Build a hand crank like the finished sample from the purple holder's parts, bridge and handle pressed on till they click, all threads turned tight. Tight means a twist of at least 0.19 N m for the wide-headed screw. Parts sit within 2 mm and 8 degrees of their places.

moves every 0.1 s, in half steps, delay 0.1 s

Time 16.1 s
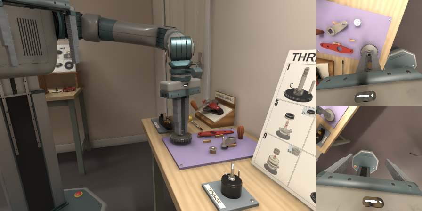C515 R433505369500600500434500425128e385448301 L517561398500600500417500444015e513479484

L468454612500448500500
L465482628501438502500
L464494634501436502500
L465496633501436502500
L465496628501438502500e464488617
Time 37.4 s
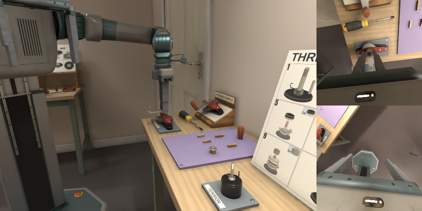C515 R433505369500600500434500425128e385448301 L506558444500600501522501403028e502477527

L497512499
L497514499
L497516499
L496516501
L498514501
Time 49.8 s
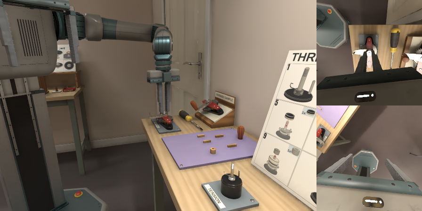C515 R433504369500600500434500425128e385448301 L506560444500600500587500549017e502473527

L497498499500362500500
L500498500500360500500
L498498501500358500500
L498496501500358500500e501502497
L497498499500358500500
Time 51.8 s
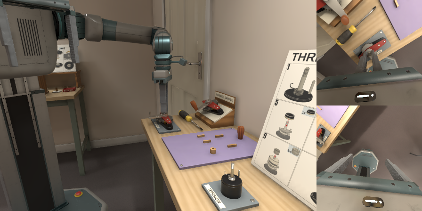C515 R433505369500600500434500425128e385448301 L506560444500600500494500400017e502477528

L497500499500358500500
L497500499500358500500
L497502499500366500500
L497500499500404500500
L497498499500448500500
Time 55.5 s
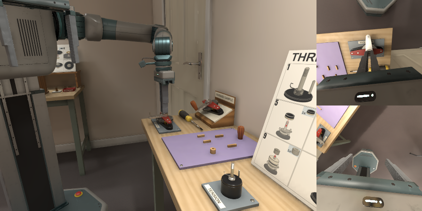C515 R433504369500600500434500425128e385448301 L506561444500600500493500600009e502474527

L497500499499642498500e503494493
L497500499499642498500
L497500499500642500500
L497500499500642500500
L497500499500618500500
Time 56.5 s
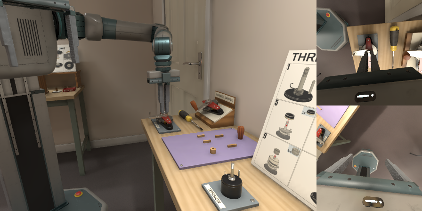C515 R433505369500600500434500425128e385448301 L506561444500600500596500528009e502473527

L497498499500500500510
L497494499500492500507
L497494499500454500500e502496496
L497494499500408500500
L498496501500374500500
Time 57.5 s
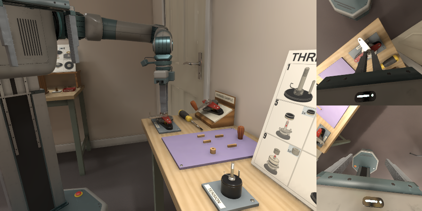C515 R433504369500600500434500425128e385448300 L506560444500600500505500600016e502474527

L497498499502358499500
L497498499500358500500e502500496
L497496499500358500500
L497496499500356500500
L498496501500356500500
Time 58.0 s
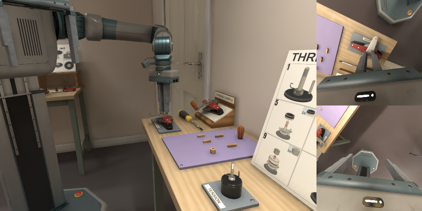C515 R433505369500600500434500425128e385448300 L506560444500600500416500555016e502474527

L498498501502356499500
L498498501502358499500
L497498499500358500500e501506494
L497498499500358500500
L497498499500358500500
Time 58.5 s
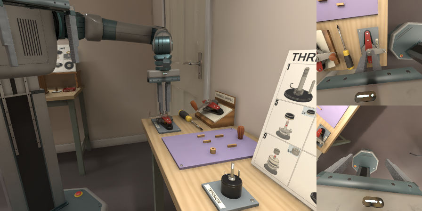C515 R433504369500600500434500425128e385448301 L506560444500600500411500455016e502476528

L497498499500358500500
L497498499500358500500e501504494
L497500499500356500500
L497500499500356500500
L497500499500358500500
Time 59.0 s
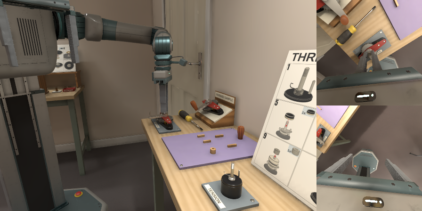C515 R433505369500600500434500425128e385448300 L506560444500600500494500400016e502477528

L498500501500366500500e501504494
L498500501500404500500
L497498499500448500500
hold
hold
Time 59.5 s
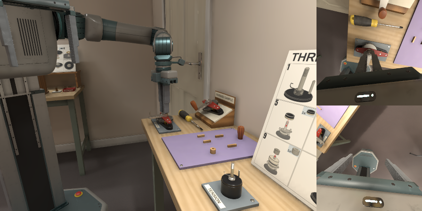C515 R433505369500600500434500425128e385448300 L506561444499600500554500416016e502477528

hold
hold
L497498499502500499483
hold
L498500501
hold
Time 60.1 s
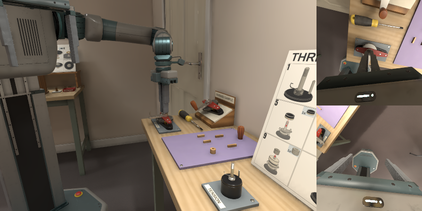C515 R433505369500600500434500425128e385448300 L506561444500600501554501416009e502478527

L498500501500526500500
L498500501500570500500
L498500501500610500500
L497500499500634500500
L497502499500642500500e504492495
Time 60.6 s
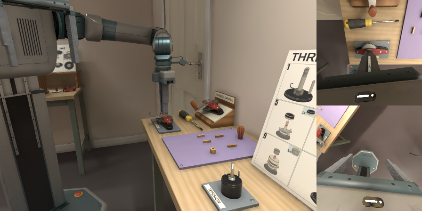C515 R433505369500600500434500425128e385448301 L506561444500600500517500401009e502478528

L497502499500644500500
L497502499500644500500
L497502499500644500500
L497502499500644500500
L497502499500644500500
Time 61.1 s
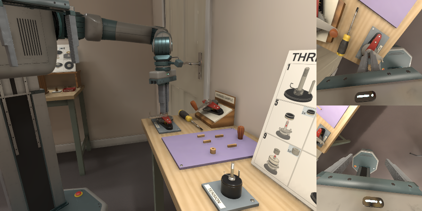C515 R433505369500600500434500425128e385448301 L506561444500600500423500436009e502476527

L497502499500644500500e502496496
L497502499500644500500
L497502499500644500500
L497502499500644500500
L497502499501644502500e503496498
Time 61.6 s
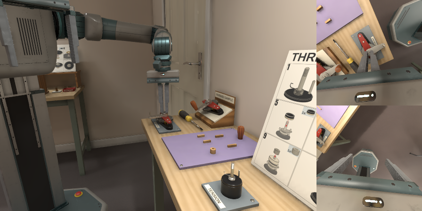C515 R433505369500600500434500425128e385448300 L506561444501600500406501533009e502475527

L497502499501644502500
L497502499500644500500
L497502499500644500500e502496496
L497502499498644501500
L497502499500644500500
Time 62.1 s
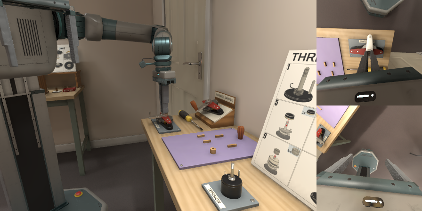C515 R433504369500600500434500425128e385448300 L506561444500600500481500598009e502474527

L497502499500644500500e504492495
L497502499500644500500
L497502499500644500500
L497502499500646500500
L497502499500620500500
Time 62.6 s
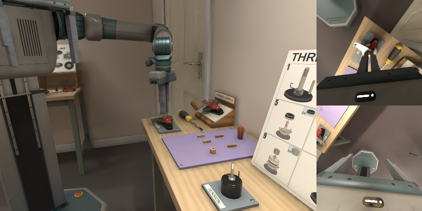C515 R433505369500600500434500425128e385448301 L506561444500600500575500566009e503473527

L497502499500576500500
hold
hold
hold
hold
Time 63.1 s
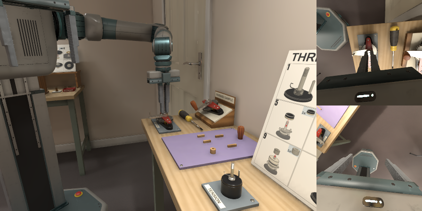C515 R433504369500600500434500425128e385448301 L506561444500600500596500528009e503473527

L497498499500500500510
L497496499500494500508
L497494499500454500500
L497494499500410500500e501500497
L497496502500374500500
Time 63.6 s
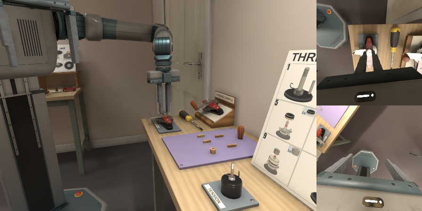C515 R433505369500600500434500425128e385448301 L506561444500600500588500548019e503473527

L498498501500362500500
L498498501500358500500e500504500
L497498499500358500500
L497498499502358499500
L497498499502358499500
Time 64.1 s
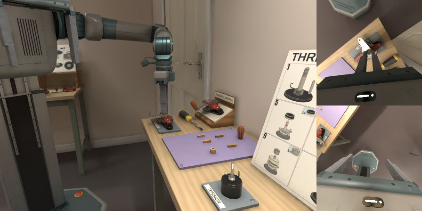C515 R433505369500600500434500425128e385448300 L506561444499600500505500600017e502474527

L497498499502358499500e502504496
L498498501500358500500
L497496499499358498500
L498496501500358500500
L497498499502358499500e503504493
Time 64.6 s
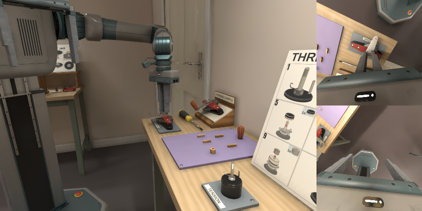C515 R433505369500600500434500425128e385448301 L506560444500600500417500555017e502475528

L497498499500356500500
L497498499502358499500
L497498499500358500500
L497498499500358500500e502500496
L496498501500356500500
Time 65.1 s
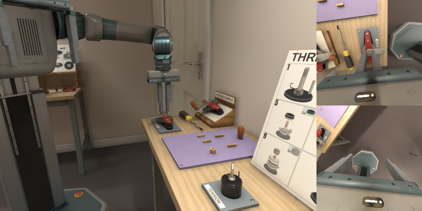C515 R433505369500600500434500425128e385448300 L506561444500600500410500456017e502476527

L498498501500356500500
L497498499500358500500
L498500501500358500500
L497500499500358500500
L497500499500358500500e501506497
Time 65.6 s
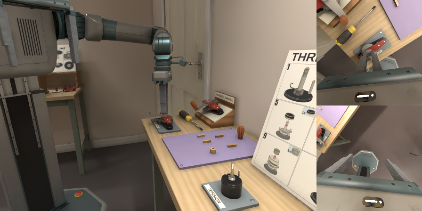C515 R433505369500600500434500425128e385448300 L506561444500600500493500400017e502477528

L497500499500366500500
L497498499500404500500
L497498499500448500500
hold
hold
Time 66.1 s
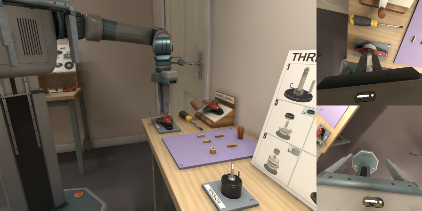C515 R433505369500600500434500425128e385448300 L506561444500600500554500416017e502478528

hold
hold
L498498501500500500483
L498500501
hold
hold
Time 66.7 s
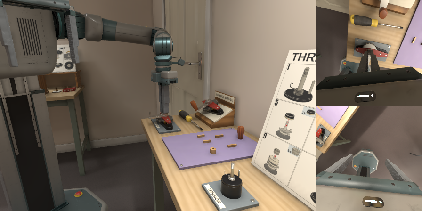C515 R433504369500600500434500425128e385448300 L506561444499600500554500416009e502478528

L498500501502526499500
L498500501500570500500
L498500501500610500500e504494495
L497502499500634500500
L498502501499642498500
